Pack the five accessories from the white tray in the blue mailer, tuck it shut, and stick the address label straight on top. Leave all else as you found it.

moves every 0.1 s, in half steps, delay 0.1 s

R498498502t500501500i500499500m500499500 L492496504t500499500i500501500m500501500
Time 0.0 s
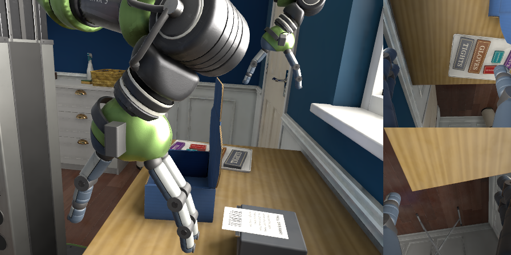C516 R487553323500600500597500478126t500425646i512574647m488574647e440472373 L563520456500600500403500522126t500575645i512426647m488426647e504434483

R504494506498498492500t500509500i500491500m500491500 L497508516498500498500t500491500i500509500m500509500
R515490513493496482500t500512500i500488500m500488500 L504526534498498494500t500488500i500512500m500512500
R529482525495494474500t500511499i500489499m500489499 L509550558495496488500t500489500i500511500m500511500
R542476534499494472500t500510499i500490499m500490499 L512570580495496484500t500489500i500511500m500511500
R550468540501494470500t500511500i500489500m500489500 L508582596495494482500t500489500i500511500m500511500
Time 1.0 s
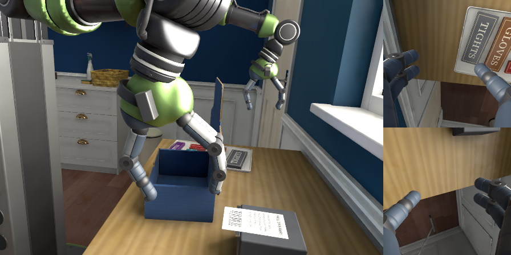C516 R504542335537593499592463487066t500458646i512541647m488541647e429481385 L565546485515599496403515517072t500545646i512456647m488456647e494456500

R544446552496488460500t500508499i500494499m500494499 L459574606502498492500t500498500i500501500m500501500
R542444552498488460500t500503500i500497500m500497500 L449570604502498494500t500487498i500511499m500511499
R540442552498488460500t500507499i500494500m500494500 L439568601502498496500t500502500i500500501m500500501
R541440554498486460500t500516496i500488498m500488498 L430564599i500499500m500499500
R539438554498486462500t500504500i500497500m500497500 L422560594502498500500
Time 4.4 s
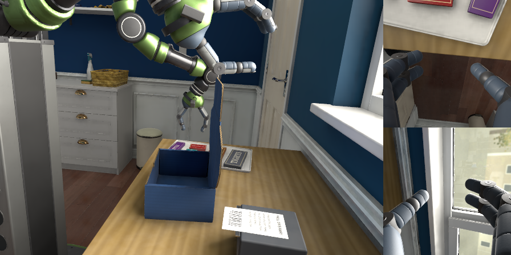C516 R528498364595531510530405504050t500466646i512532647m488532647e410488396 L512580530506600499401506514065t500541645i512459647m488459647e453486511

B536471457
B531475464
B520484477
hold
hold
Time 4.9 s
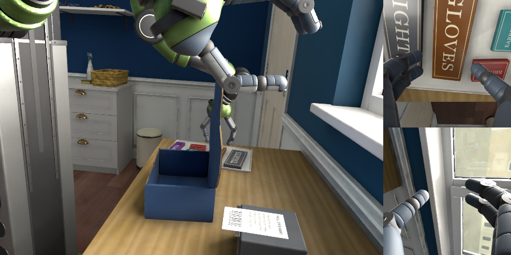C516 R528500327595531499531405499050t500466646i512532647m488532647e412488381 L533580496505600500404505527065t500541645i512459647m488459647e467486490

hold
L500500506498500500500
hold
hold
hold
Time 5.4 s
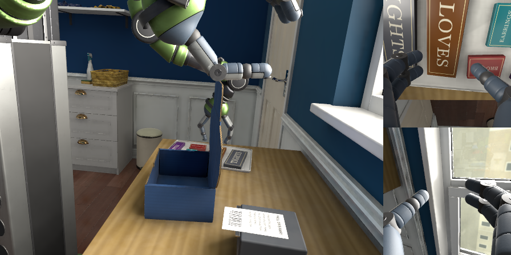C516 R526498332595531499531405500050t500466646i512532647m488532647e412488382 L531580500505600498404506526065t500541645i512459647m488459647e468486491

R496500498
hold
hold
hold
hold
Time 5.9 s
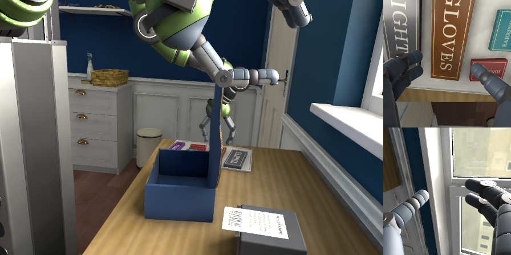C516 R526499331595531499531405500050t500466646i512532647m488532647e412488382 L531580499505600498404506526065t500541645i512459647m488459647e467486491

hold
L499514484
L497528476502502502500
L495542478
L497548488502502504500
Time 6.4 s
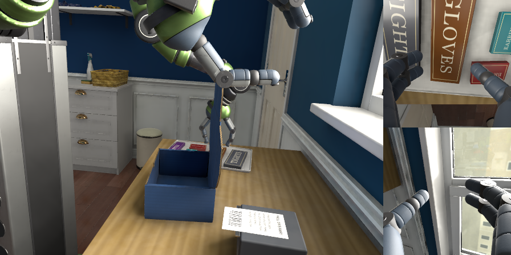C516 R527499331595531499531405500050t500466646i512532647m488532647e412488382 L531584496504600499404504527065t500541645i512459647m488459647e470485490

R496498502 L500546494500500506500
L502536498
L500522500
L498510500
hold
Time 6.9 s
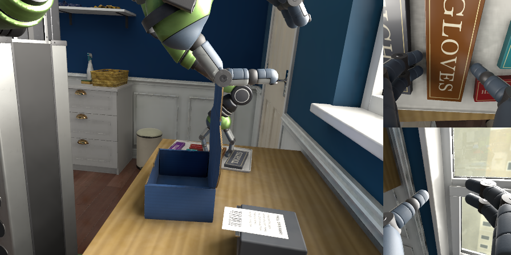C516 R527499331595531499531405500050t500466646i512532647m488532647e412488382 L531591496501600499404501527065t500542645i512459647m488459647e479482490

L496504500500500500500t500495501i500504500m500504500
Li500505500m500505500
L498504500t500495500
L500504500t500495500i500505500m500505500
Li500505500m500505500
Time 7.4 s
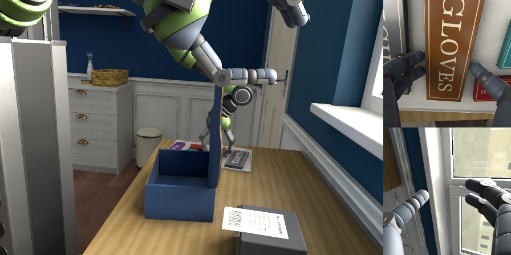C516 R526499331595531499531405500050t500466646i512532647m488532647e412488382 L531591496501600500404501527060t500540645i512463646m488463646e480482490

Lt500495500i500505500m500505500
hold
Lt500498500i500501500m500501500
Lt500493499i500504499m500504499
Lt500489499i500508499m500507499
Lt500488498m500508499
Lt500488498i500509499m500509499
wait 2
L496478500500500496500
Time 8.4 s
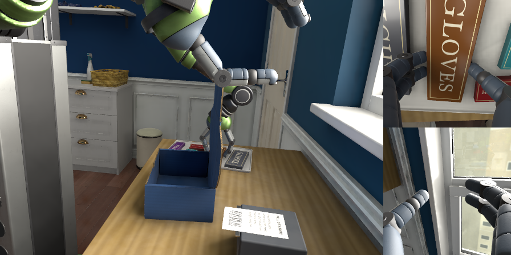C516 R526499331595531499531405500050t500466646i512532647m488532647e412488382 L531591495501600500404501527053t500537645i512467646m488467646e479482490

L492450500498498492500
L472422497497494486500
L446410492497486480500
L413410488497480476500
L393418481497474476500
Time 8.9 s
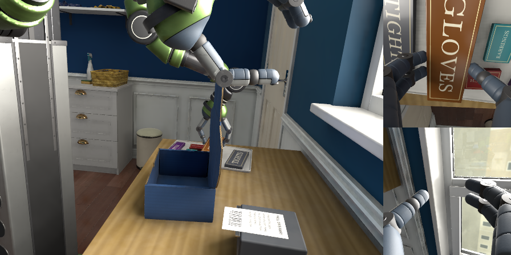C516 R527499331595531499531405500050t500466646i512532647m488532647e412488382 L525577494511599499403511521053t500536645i512467646m488467646e455488490

L384426467495472476500
L392436451495472478500
L414450424497478482500
L439464399497484486500
L466480379
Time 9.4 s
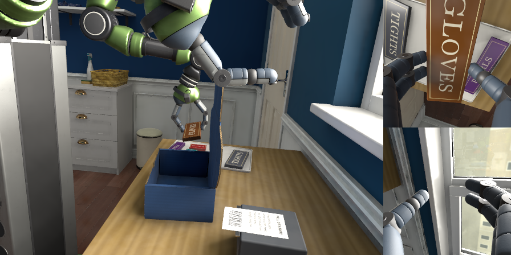C516 R526499331595531499531405500050t500466646i512532647m488532647e412488382 L505565482526597500404526503053t500536645i512467646m488467646e425486492

L484490371
L496496366
L500498364
L502500362
L500500362
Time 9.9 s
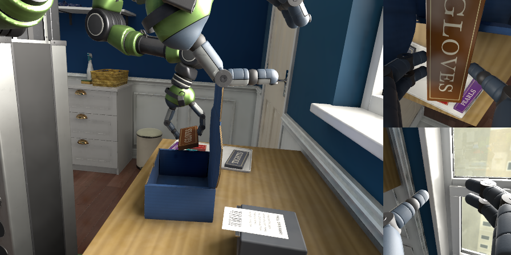C516 R527499331595531499531405500050t500466646i512532647m488532647e412488382 L504564454528596501404528501053t500536645i512467646m488467646e433487497

L500500362
L500504366
L500522378498500502500
L497546396498500504500
L495574430498500508500
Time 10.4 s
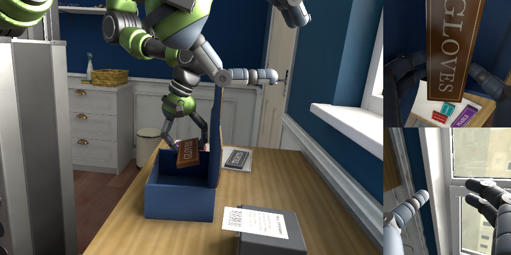C516 R526499331595531499531405500050t500466646i512532647m488532647e412488382 L504567427527596501404527501053t500536645i512467646m488467646e448488488

L494590462498500508500
L493590488498500508500
L494580498498500506500
L494564502498500506500
L494550502t500492499i500507499m500507499
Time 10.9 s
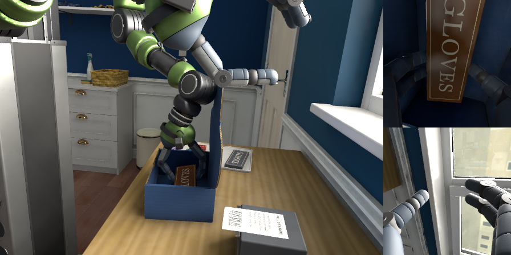C516 R526499331595531499531405500050t500466646i512532647m488532647e412488382 L503585423522598500402522501053t500536645i512467646m488467646e456487479

L498530502t500497500i500502500m500502500
Lt500501500i500499500m500499500
Lt500502500i500498500m500498500
Lt500503500i500497500m500497500
hold
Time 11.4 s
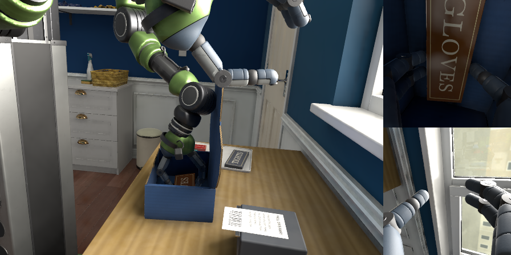C516 R526499331595531499531405500050t500466646i512532647m488532647e412488382 L503589423521598500402521501058t500539645i512464647m488464647e458487477

Li500497500m500497500
Lt500500501
Lt500499500
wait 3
Lt500501500
hold
hold
L498472502500500498500
L498442504500500496500
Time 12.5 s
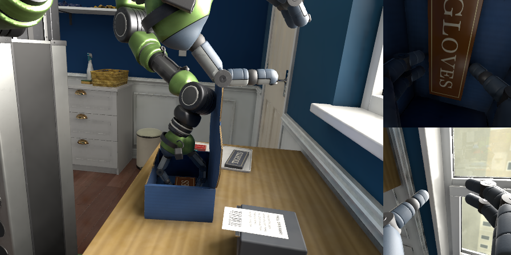C516 R526499331595531499531405500050t500466646i512532647m488532647e412488382 L503589423521598500402521501061t500540645i512462647m488462646e457487477

L500408508500502492500
L503390520500500490500t500503500i500496500m500496500
L502396550500500490500
L502416584i500497500m500497500
L499448614
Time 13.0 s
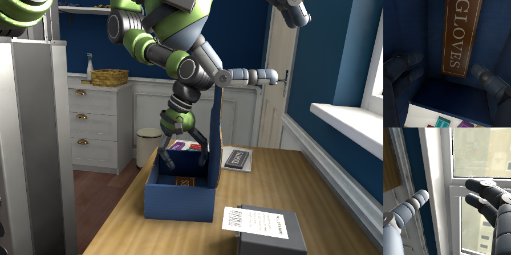C516 R526499331595531499531405500050t500466646i512532647m488532647e412488382 L503570427526597499403526501066t500542645i512459647m488459647e447488489

L500474630
L498492638502500498500
L496498640
L494500640
L494500640
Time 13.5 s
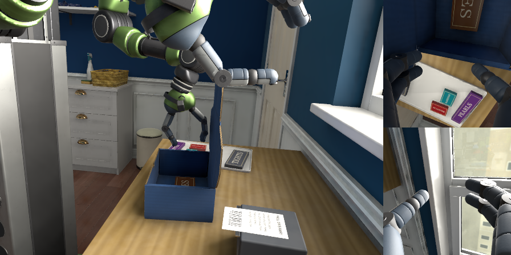C516 R526499331595531499531405500050t500466646i512532647m488532647e412488382 L504565457527596499404527501067t500543645i512458647m488458646e431487497

L496502638
L502502638502502500500
L520506633502504504500
L544508622502510506500
L578514589505516512500
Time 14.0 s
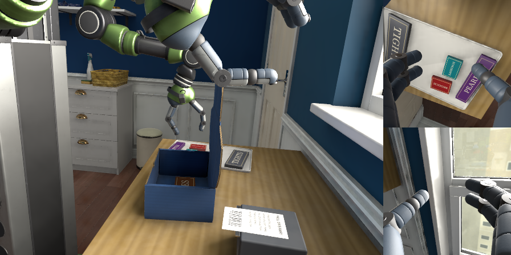C516 R526499331595531499531405500050t500466646i512532647m488532647e412488382 L505566483526597498404526503067t500543645i512458647m488458646e426486491

L609518553505522516500
L627520514505524518500
L634518488505526518500
L633516472505526518500
L627516466505526518500
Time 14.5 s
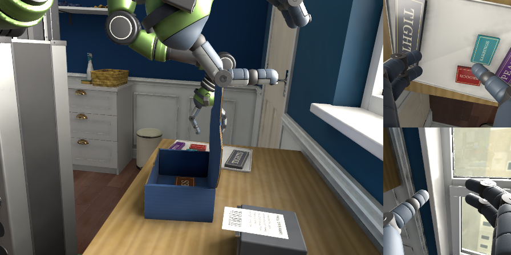C516 R527499331595531499531405500050t500466646i512532647m488532647e412488382 L529570490515599497403515519067t500543645i512458647m488458646e458487489

L609512469505522516500
L585508474503516512500
L549504484500510506500
hold
hold
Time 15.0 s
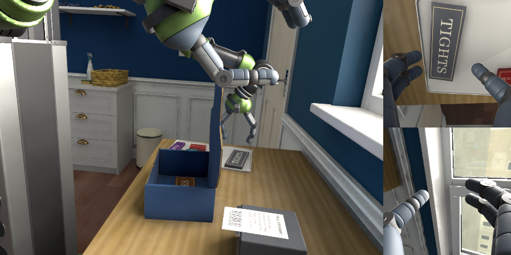C516 R527499331595531499531405500050t500466646i512532647m488532647e412488382 L548573484505600498405505532067t500543645i512458647m488458646e483481486

L500498500
hold
hold
hold
R498504500 L498504500
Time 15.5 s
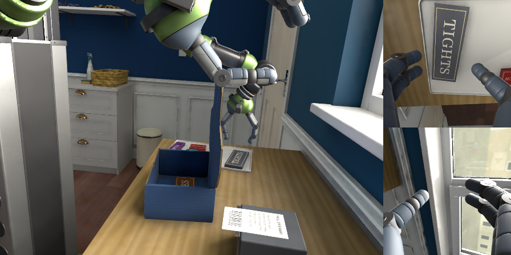C516 R526499331595531499531405500050t500466646i512532647m488532647e412488382 L548573484505600498406505532067t500543645i512458647m488458646e483480486

R498516500e502518498 L496516500e502516500
R496532500e502534498 L496532500e502534500
R498540500e502546498 L496540500e502546500
R498536500e502542498 L498536500e502540500
Re502526498 Le504524500
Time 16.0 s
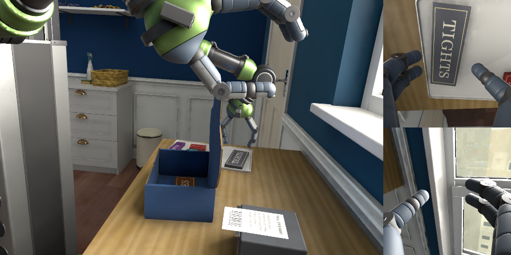C516 R526504331595531499531405500050t500466646i512532647m488532647e412494382 L548578484505600498405505532067t500543645i512458647m488458646e483487486

hold
hold
L498500502
hold
hold
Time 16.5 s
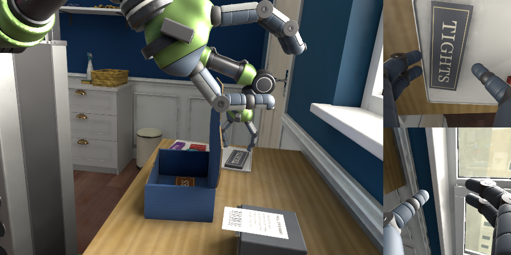C516 R526506331595531499531405500050t500466646i512532647m488532647e412495382 L548580484505600498406505532067t500543645i512458647m488458646e483488486

hold
L493512484502502500500
L491524470
L491542470502502502500
L495550482502502504500
L498548492502500506500
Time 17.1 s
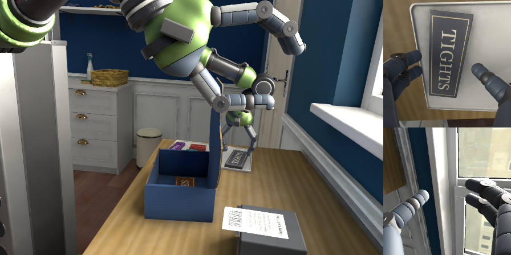C516 R526506331595531499531405500050t500466646i512532647m488532647e412495382 L547585480504600499406504533067t500543645i512458647m488458646e488486484

L498538498500500506500
L498522500
hold
Lt500495501i500504500m500504500
Li500505500m500505500
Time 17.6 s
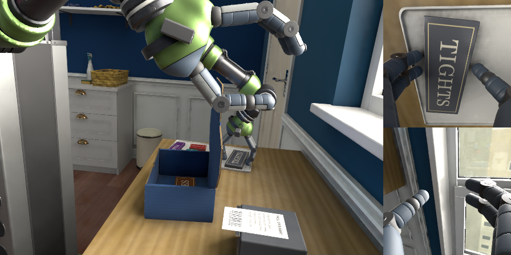C516 R526506331595531499531405500050t500466646i512532647m488532647e412495382 L547591480501600500406501533067t500543645i512459646m488459646e497481483

Lm500505500
Lt500495500i500505500m500505500
L500504500500500498500i500505500m500505500
Lt500495500i500505500
Lt500495500
